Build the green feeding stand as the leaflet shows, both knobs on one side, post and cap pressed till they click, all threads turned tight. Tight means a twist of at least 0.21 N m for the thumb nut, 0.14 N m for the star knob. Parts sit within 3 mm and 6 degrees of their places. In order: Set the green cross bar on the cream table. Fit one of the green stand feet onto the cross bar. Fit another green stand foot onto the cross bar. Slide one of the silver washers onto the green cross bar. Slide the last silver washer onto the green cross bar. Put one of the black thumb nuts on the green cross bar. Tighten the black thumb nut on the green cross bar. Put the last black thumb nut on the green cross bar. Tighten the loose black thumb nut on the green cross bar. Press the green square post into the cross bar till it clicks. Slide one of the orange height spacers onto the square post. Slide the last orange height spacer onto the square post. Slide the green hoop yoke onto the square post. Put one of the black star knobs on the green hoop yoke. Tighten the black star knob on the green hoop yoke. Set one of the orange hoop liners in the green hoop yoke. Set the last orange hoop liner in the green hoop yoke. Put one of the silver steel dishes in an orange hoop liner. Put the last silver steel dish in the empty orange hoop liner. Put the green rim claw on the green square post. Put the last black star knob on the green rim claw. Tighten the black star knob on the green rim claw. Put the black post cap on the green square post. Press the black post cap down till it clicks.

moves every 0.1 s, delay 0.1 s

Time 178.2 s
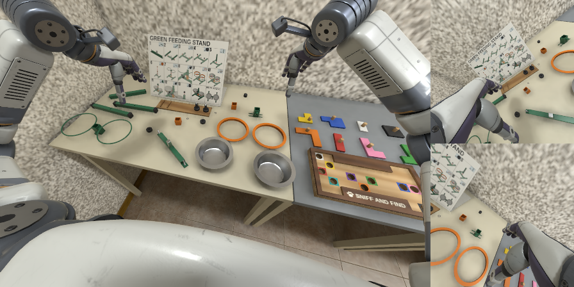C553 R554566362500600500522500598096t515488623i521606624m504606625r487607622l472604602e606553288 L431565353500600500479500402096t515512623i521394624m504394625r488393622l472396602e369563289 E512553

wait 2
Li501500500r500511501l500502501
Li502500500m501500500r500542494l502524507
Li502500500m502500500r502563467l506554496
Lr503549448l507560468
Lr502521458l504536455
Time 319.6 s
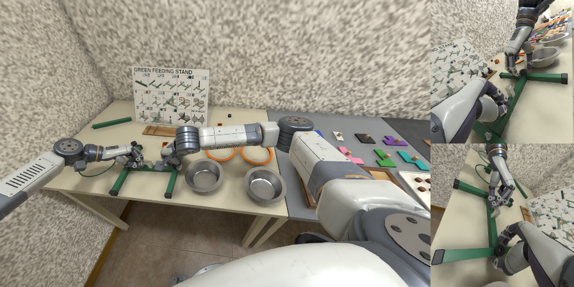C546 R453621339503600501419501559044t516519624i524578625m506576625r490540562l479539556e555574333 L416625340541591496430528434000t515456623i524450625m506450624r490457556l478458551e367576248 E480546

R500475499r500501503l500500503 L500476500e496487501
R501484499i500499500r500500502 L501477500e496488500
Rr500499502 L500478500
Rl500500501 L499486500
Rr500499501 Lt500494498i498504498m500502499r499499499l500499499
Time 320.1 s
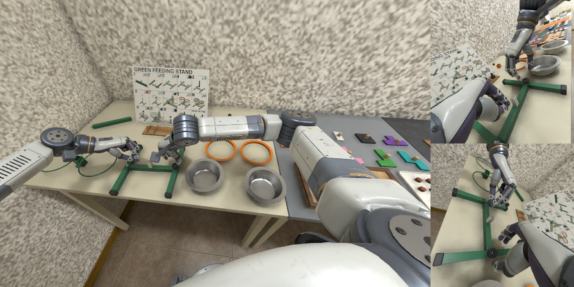C546 R453614339502600502419501559045t515517624i524577625m506577625r490540565l478539559e555571334 L416613340541591496430528434000t515456623i524450625m506450624r490457556l478458551e365570248 E480546

Lt500498499i499502499m500501500r499500500l501500500
R500500500 Lt500499499m499500500r500501502l501501502
Lr500502503
Lr500501503l500501502
R500499501 L500497500l500501502
R504491502 L500478500
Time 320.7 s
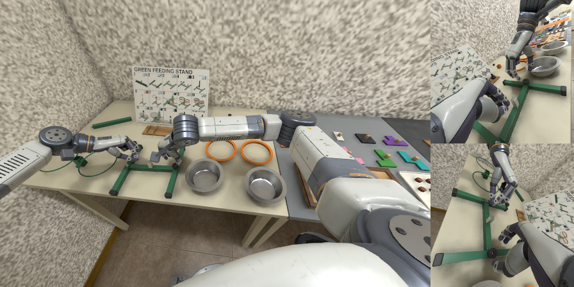C546 R453614339502600502419501559045t515517624i524577625m506577625r490540566l478539560e555571334 L416613340541591496430528434000t515457623i524449625m505450624r490458559l478459553e365570248 E480546

R509481505 L500456501r500500501
R519472511 L501445500e496477502
R530467516 L501445499e497476503
R535466520 L501464499e498482502
R537467521 Lm501500500e499493500
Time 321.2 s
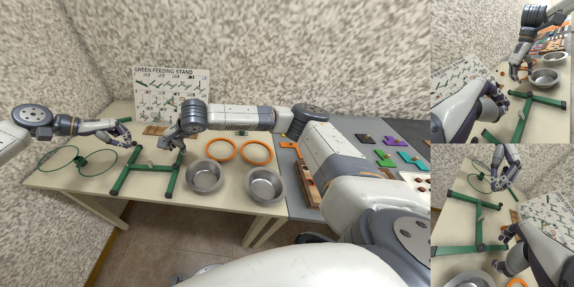C546 R463602345502600502419501559045t515517624i524577625m506577625r490540566l478539560e566563334 L416589340540591497431528434000t515457623i524449625m505450624r490458560l478460554e363560249 E480546

R537469521
R536470521
R531476518
R523483513e519489493 L500500500
R512491507
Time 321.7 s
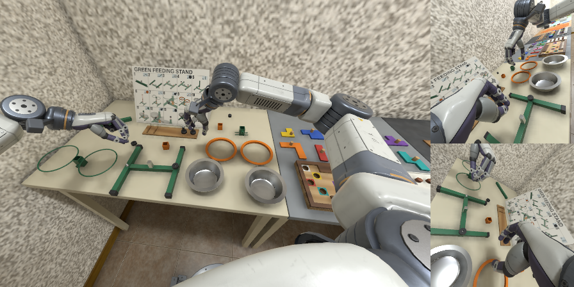C546 R481586355502600502419501559045t515517624i524577625m506577625r490540566l478539560e581555330 L416588340541591496430528434000t515457623i524449625m506449625r490458560l478460554e363560249 E480546

hold
hold
hold
B500501499
B503508491
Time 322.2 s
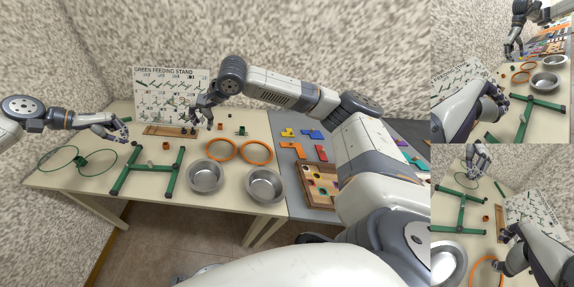C546 R483584356502600502419501559045t515517624i524577625m506577625r490540566l478539560e582554329 L416588340541591496430528434000t515457623i524449625m506449625r490458560l478460554e363560249 E480546

B510520475
R498501501 B517533460
B520542451
B518543450
B513536458
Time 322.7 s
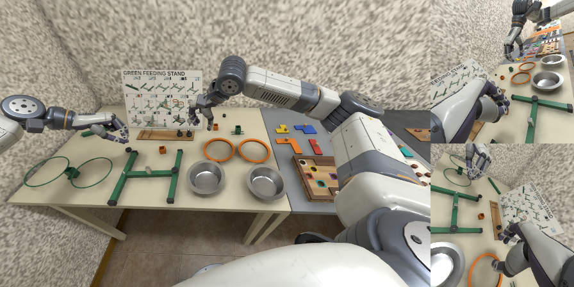C546 R483585356502600502419501559045t515517624i524577625m506577625r490540566l478539560e582555327 L416588340541591496430528434000t515457623i524449625m506449625r490458560l478460554e362559251 E480546

B507521476
hold
hold
hold
hold
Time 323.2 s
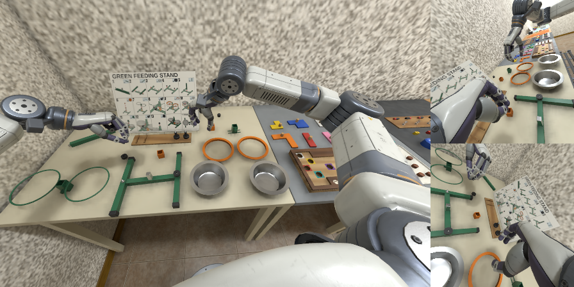C546 R483584356502600502419501559045t515517624i524577625m506577625r490540566l478539560e582555329 L416588340541591496430528434000t515457623i524449625m506449625r490458560l478460554e363560249 E480546

hold
hold
hold
Lt501498499
hold
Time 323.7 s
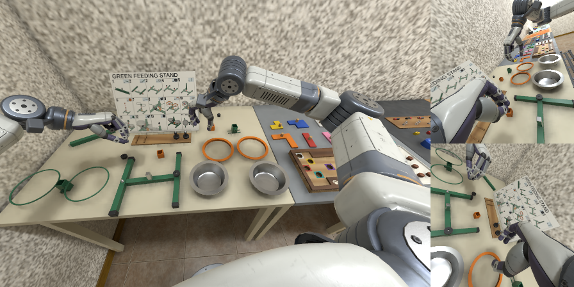C546 R483584356502600502419501559045t515517624i524577625m506577625r490540566l478539560e582555329 L416588340541591496430528434000t515457623i524449625m506449625r490458560l478460555e363560249 E480546

hold
R500502500 L500502500
R500508500e500508500 L500508500e500508500
R500516500e500517500 L500516500e500517500
R500523500e500522500 L500523500e500522500
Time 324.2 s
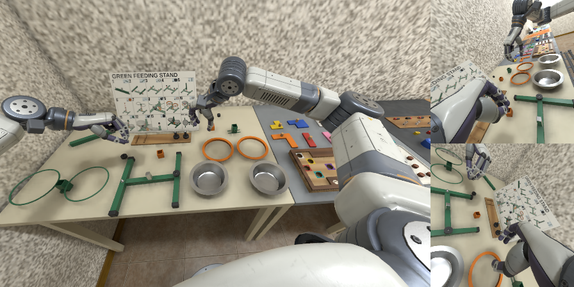C546 R483585357502600502419501559045t515517624i524577625m506577625r490540566l478539560e582556329 L416589340541591496430528434000t516458623i524449625m506449625r490458560l478460554e363561249 E480546

R500525501e500523500 L500525501e500523500
R500524500e500522500 L500524500m500501500e500523500
R500519500e500520500 L500519500e500521500
R500511500e499515501 L500511500e500514500
L500504500
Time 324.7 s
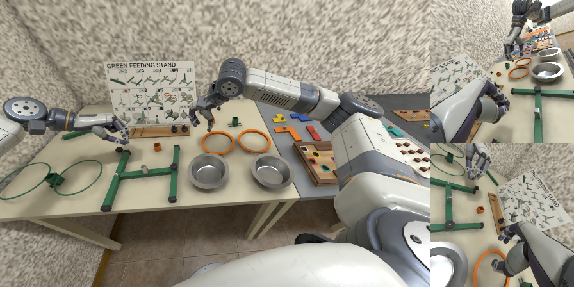C546 R483585356502600502419501559045t515517624i524577625m506577625r490540566l478539560e582555329 L416589340541591496431528434000t516458623i524449625m506450625r490458560l478460555e364560249 E480546

hold
hold
hold
hold
E506499
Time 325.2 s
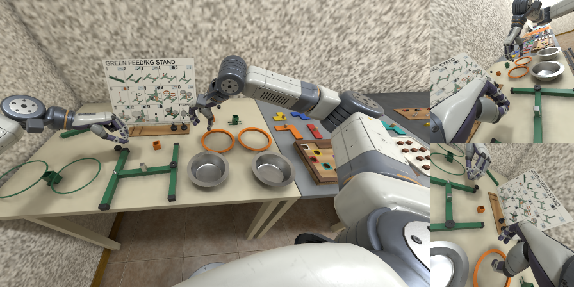C546 R483584357502600502419501559045t515517624i524577625m506577625r490540566l478539560e582555329 L416588340541591496430528434000t516458623i524449625m506450625r490458560l478460555e363559249 E480546

E529494
E560487
E590480
E605476
E600477
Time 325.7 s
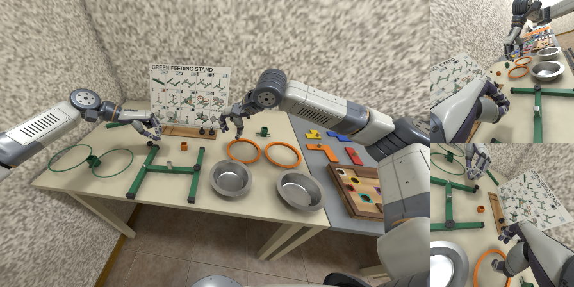C542 R525586353503600501442501582045t515517624i524577625m506577625r490540566l478539560e610556295 L456590359537591483413528460000t516458623i524449625m506450625r490458560l478460555e377561289 E499542

E576483
hold
hold
hold
hold
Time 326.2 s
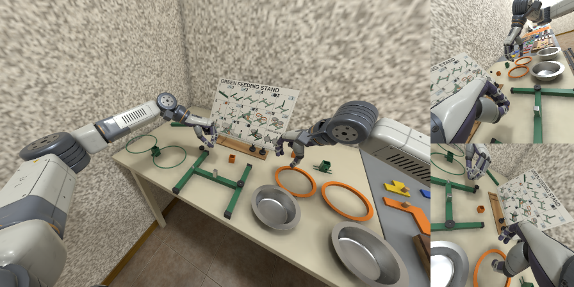C538 R557587340503600500466501594045t515517624i524577625m506577625r490540566l478539560e624558262 L491591364532591474405528484000t516458623i524449625m506450625r490458560l478460555e397562317 E514539

hold
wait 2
L500498501500496502500t500499500i500499500m500499500l501500501
L499496502501492504500t500510501i501490501m500489501r500500502l501500502
L497495506502488505500t500521501i501479501m501478501r500502504l501502503
L495496511502485507500t500524500i501477500m500476500l501502503
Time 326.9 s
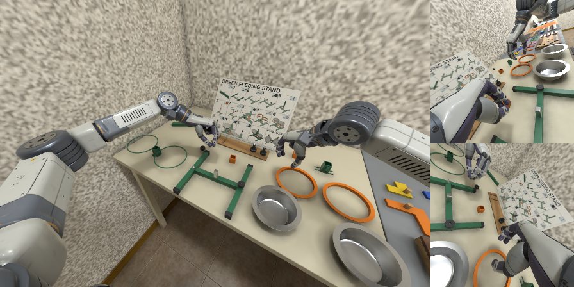C538 R557587340503600500466501594045t515517624i524577625m506577625r490540566l478539560e624558262 L491590365530593479406524474013t516467624i525439626m507439626r490459562l479461557e395560316 E514539

L493501516502483508500t500517500i499484499r500501503l500501502
L491505520502483508500r500500502
L489509523502483508500t499502500l500499501
L489511526502483508500
L489514526502483508500
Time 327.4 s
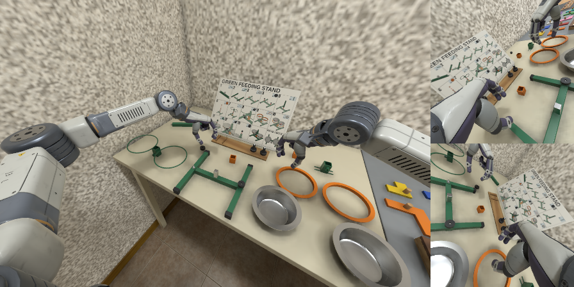C538 R557587340503600500466501594045t515517624i524577625m506577625r490540566l478539560e624558262 L486593377520597490417511446045t515483624i524423625m506423625r490460566l479461559e394555316 E514539

Re500501500 L489517526502483508500e506491504
L490519524502483508500
L491520522502483508500
L493521518502483508500
L495520514502484508500
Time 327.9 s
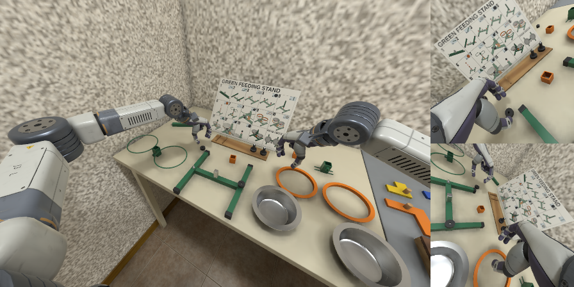C538 R557587340503600500466501594045t515517624i524577625m506577625r490540566l478539560e624558262 L480604390507600497438502422045t515483624i524423625m506423625r490460566l479461559e399552318 E514539

L497517508502486507500
L499512504502490505500
L500506501501495502500
hold
hold
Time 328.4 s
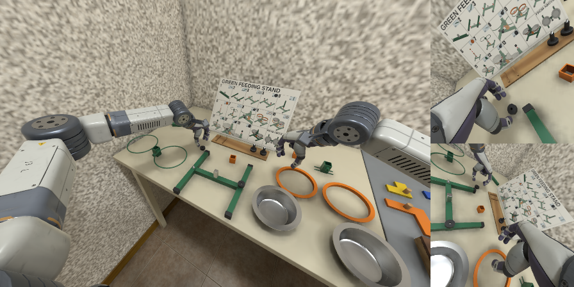C538 R557587340503600500466501594045t515517624i524577625m506577625r490540566l478539560e624558262 L479609393501600500450500413045t515483624i524423625m506423625r490460566l479461559e402552320 E514539

hold
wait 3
L500509500500500501500
L501517500
L501518500
L500515500
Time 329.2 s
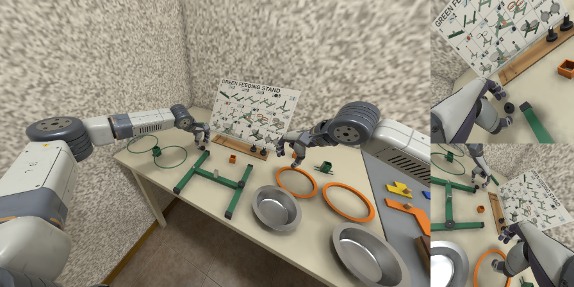C538 R557587340503600500466501594045t515517624i524577625m506577625r490540566l478539560e624558262 L479615392500600500450500413045t515483624i524423625m506423625r490460566l479461559e402554320 E514539

L500513500e503502502
L500511500
hold
L500503500
hold
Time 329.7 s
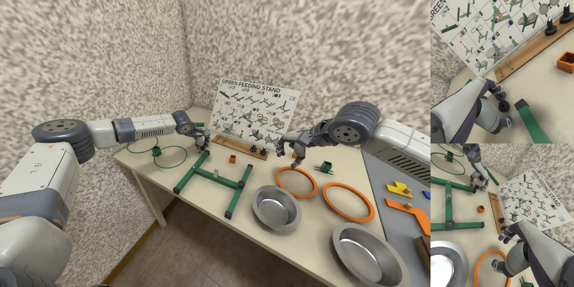C538 R557587340503600500466501594045t515517624i524577625m506577625r490540566l478539560e624558262 L479619392500600500450500413045t515483624i524423625m506423625r490460566l479461559e403555321 E514539

Lt500495500i500505500m500504500
hold
Li500505500m500504500
Lt500496500i500504500m500504500
Li500504500m500504500
Lt500497500i500504500m500504500
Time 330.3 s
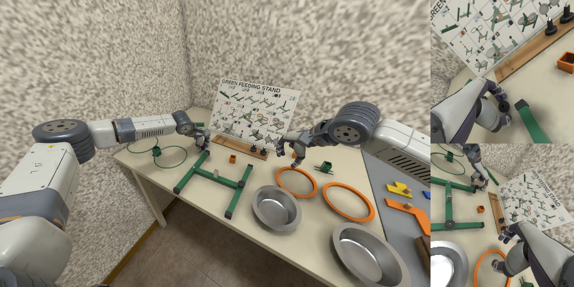C538 R557587340503600500466501594045t515517624i524577625m506577625r490540566l478539560e624558262 L479619392500600500450500413033t515477624i524430625m506429625r490460566l479461559e403555321 E514539

Lt500497500i500504500m500504500
Lt500497500i500505500m500504500
Lt500497500i500505500m500504500
Lt500497500i500505500m500504500
Lt500501500i499500500m500504500
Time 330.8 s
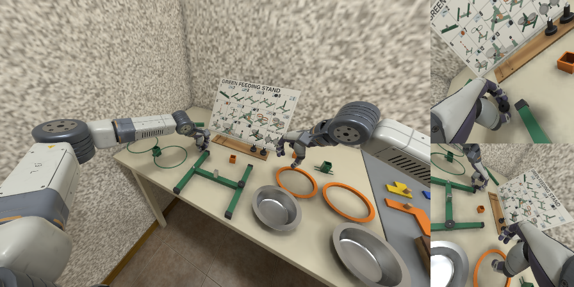C538 R557587340503600500466501594045t515517624i524577625m506577625r490540566l478539560e624558262 L479619392500600500450500413023t515474624i524436625m506435625r490460566l479461559e403555321 E514539

Lt501500500i500501500m500499500
Lt501493499i499504499m500502499
Lt501486497i499507498m500504498r500500497l500500498
Lt501482495i499509497m500508497l501500497
Lr500500497
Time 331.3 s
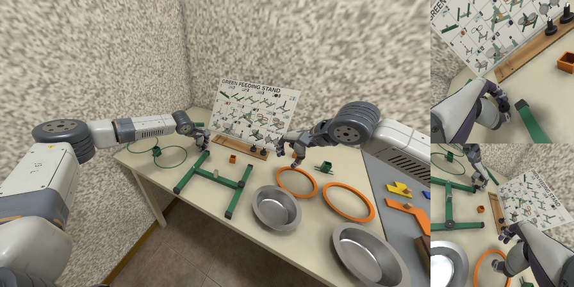C538 R557587340503600500466501594045t515517624i524577625m506577625r490540566l478539560e624558262 L479619392500600500450500413020t515472624i524438625m506436625r490460564l478461558e403555321 E514539

L500499500i499509497m499509497r500500497l501499497
Lr500500497
L500493500r500500497l500500498
L500485500m500508497r500499497l500500498
L500479500
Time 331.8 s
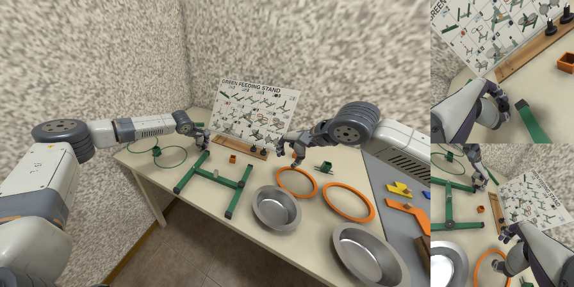C538 R557587340503600500466501594045t515517624i524577625m506577625r490540566l478539560e624558262 L479617392500600500450500413019t515472624i524438625m506437625r490460560l479460554e403554321 E514539

L500478500
L500483500r500499498l500499498
hold
L500499500
Lr499499499l500499499
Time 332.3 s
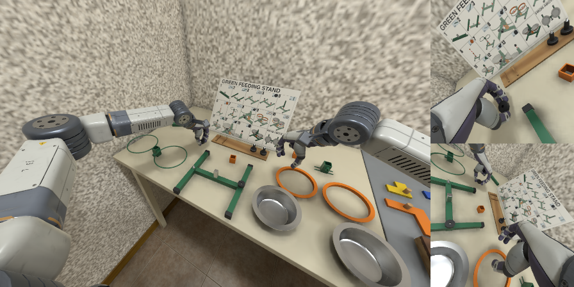C538 R557587340503600500466501594045t515517624i524577625m506577625r490540566l478539560e624558262 L479609392500600500450500413019t515472624i524439625m506437625r490459557l478459551e402551320 E514539

hold
hold
L500498499500496500500
L500496498500492500500
L500493495500487500500
L498491490500483501500e501489500
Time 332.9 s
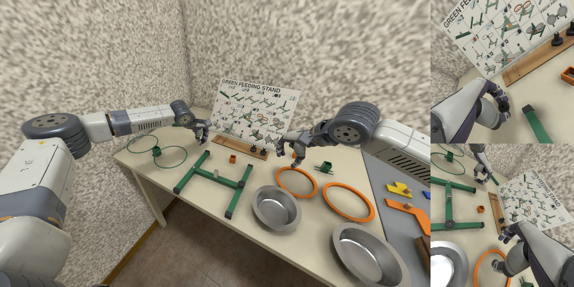C538 R557587340503600500466501594045t515517624i524577625m506577625r490540566l478539560e624558262 L479608391500600500461500408019t515472624i524439625m506437625r490458556l478458551e402550320 E514539

L497491486500482501500
L497492483500482500500
L496494479500482500500
L496494477500482501500
L495495475500482501500
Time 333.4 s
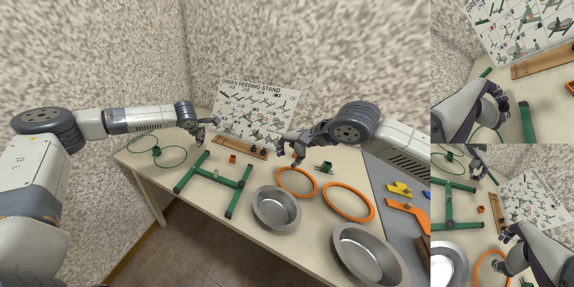C538 R557587340503600500466501594045t515517624i524577625m506577625r490540566l478539560e624558262 L477603381499600500494500400019t515472624i524439625m506437625r490458556l478458551e401546319 E514539

L495496474500482500500
L495498473500482500500e501494500
L495500474500482501500
L496501475500482501500
L496503476499482501500t503484496r500499500
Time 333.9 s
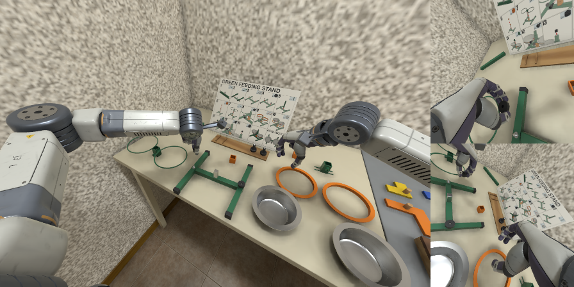C538 R557587340503600500466501594045t515517624i524577625m506577625r490540566l478539560e624558262 L474603367498600501528502404019t515472624i524439625m506437625r490458556l478458551e402545320 E514539

L496505478499482500500
L497507481500482500500
L498509485500482501500
L498511489499483501500e515504507
L499510494499486500500e511503505
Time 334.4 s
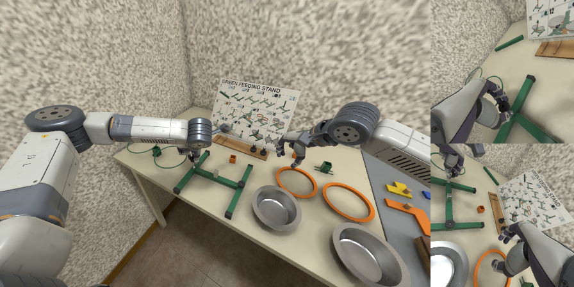C538 R557588340503600500466501594045t515517624i524577625m506577625r490540566l478539560e624558262 L472607358498600500558502419019t516472624i524438625m506437625r490457556l478458551e407547323 E514539

L500508497500490500500
L500505499500495501500t501483495i498509498
hold
hold
hold
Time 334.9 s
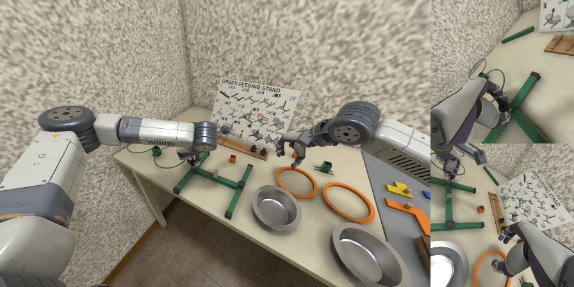C538 R557587340503600500466501594045t515517624i524577625m506577625r490540566l478539560e624558262 L472609357497600500566502425019t516472624i524439626m506437625r490457556l478458551e410548324 E514539

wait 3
L501501499500500499500
L502502499500499498500
L500503500
L499504500
L498504500
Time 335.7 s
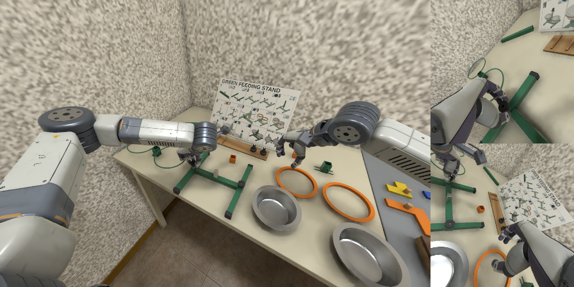C538 R557587340503600500466501594045t515517624i524577625m506577625r490540566l478539560e624558262 L473610357499600500566501425019t516472624i524439626m506437625r490457556l478458551e409549324 E514539

L498503500
L499504500
L500504500
L501503500
hold
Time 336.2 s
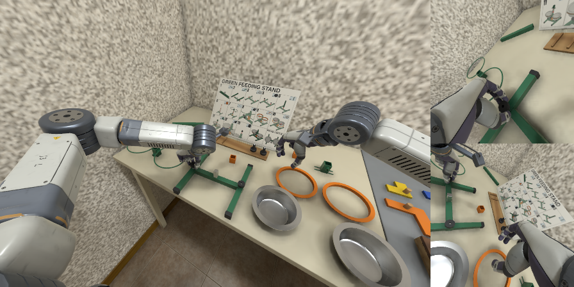C538 R557587340503600500466501594045t515517624i524577625m506577625r490540566l478539560e623558262 L472612357499600500566501425019t515472624i524439626m506437625r490457556l478458551e409550324 E514539

L500500500
hold
hold
R494495499499501503500t500505500i500495500m501495500 L500501500t501485495i498508497m500507497
R485491498498502507500 L500502500500504500500t500486496
R469495497497502509500i500495500m500495500 L500502500499522500500t500487497i498507498m500506498
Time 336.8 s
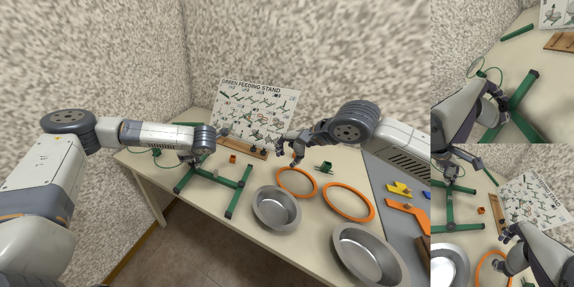C538 R554585339498600499467501595038t515520624i524573625m507573625r490540566l478539560e623558263 L472612357499600500565501424019t515472624i524439625m507437625r490457556l478458551e409550323 E514539

R456503496497502510500t500504500i500495500m500495500 L500502500499540500500e467494484
R450510495498502509500i500495500m500495500 L500502500499549499500t501488497
R451515495498502508500t500503500i500495500m500495500e482510521 L500502499499551499500i499506498m500505498
R453520496497502508500t500504500i500495500m500495500e482510520 L500502499499551499500
R456524496498502508500i500495500m500495500 L500502499500550499500
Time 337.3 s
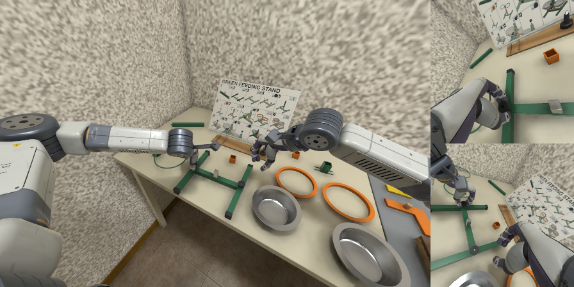C538 R528591336481598494471500596026t515525624i524566625m506566625r490540566l478539560e614563274 L473613357499600499484499401020t515472624i523438625m507437625r490457556l478458551e390548312 E514539

R463527496498501508500t500504500i500495500m500495500 L500502500500546499500e476497479
R469527497498501507500t500504500i500495500m500495500 L500502500499542499500t501488497
R477525498498502506500t500504500i500495500m500495500 L500502500499539500500e492494492
R487520499499502505500t499504500i500494500m500495500 L500502500500536499500
R495517500499501504500t499504500i500494500m500495500 L500501500500535499500
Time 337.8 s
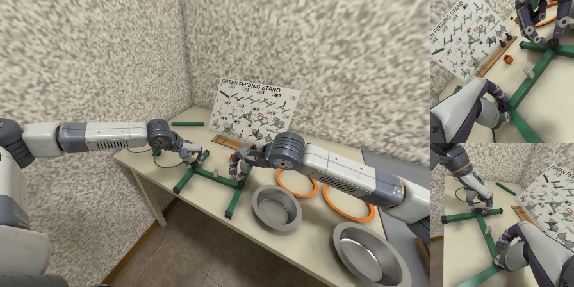C538 R512604335470595491474500596012t515531624i524558626m506558626r490540566l478539560e608573278 L473612356498600500419498441020t515472624i523439625m507437625r490457556l478458551e382546305 E514539

R498512500499500503500t500504500i500494500m500495500 L500501500499536499500e504512505
Rt500505500i500495500m500494500 L500502501499537499500e506524508
Rt500505500 L500502501500539499500e512526511
Rt500505500 L500502500499544500500
Rt500505500 L500502500499548500500
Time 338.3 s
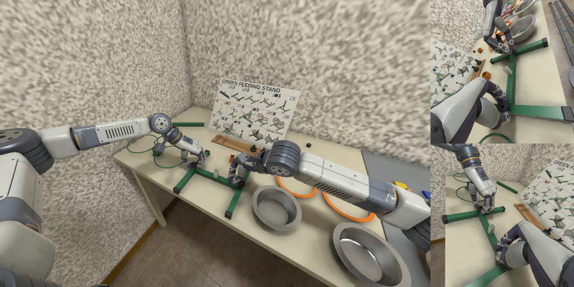C538 R511607335467594491474500596000t515538624i524551626m506551626r490540566l478539560e608575278 L473612356499600500400499510020t516472624i523438625m507437625r490457556l478458551e388555311 E514539

Rt500505500 L500502500499551500500
R500501500t500503499i499498499m500498499 L500502500499551500500
Rt500506498i499497498m500497498r500501498l501500499 L500501500499551500500e542500524
Rt500503499i500498499m500498499l501500498 L500502500499551500500t499488497i500506498m499504499e545494523
Rt500504499r500500497l501500497 L500502500499551501500
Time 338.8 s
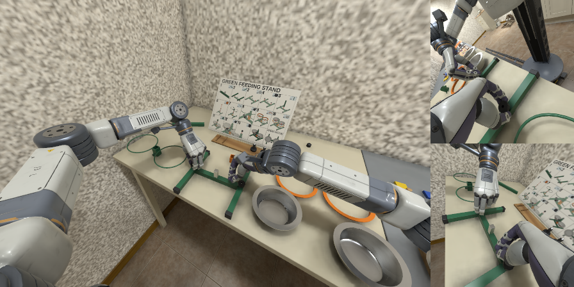C538 R511608334467594491474500596000t515541624i524550625m507550625r490541564l479539558e608575278 L473613356500600500450500587020t516472624i523438625m507437625r490457556l478458551e408557323 E514539

Rm499498499r500500497 L500502500500551501500e540496515
Rl500501498 L501502500500551501500e537485512
L501501500499549501500e535477509
Ri499498499m500498499r500501499 L501501500499532501500
Rl500500499 L500501500500512501500
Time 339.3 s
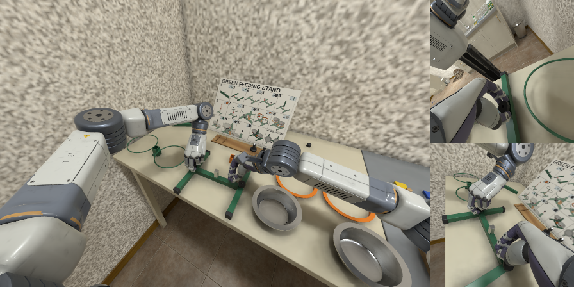C538 R511607334467594491474500596000t515541624i524550625m506550625r490541561l479540556e607575278 L472612356500600499531501595020t516472624i524439625m506437625r490457556l478458551e424550328 E514539

hold
hold
R500502500 Lt499490498i499504499m500503499
R500504500 L500501500500499501500t500496500i500502500m500501500
R500507501 L499501500500498501500t500501500i500499500m500499500
